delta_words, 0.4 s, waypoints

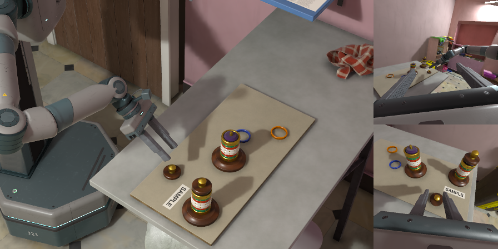R -37 1410 1246, 63 73 -25, -37 0 -93, 43. L -35 1191 1770, -5 7 -100, -95 -32 2, 128. Camera 1510, 1 72 69, 100 -1 0

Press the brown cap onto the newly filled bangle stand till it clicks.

R left 12 down 17 near 7 tipaway 0 L right 1
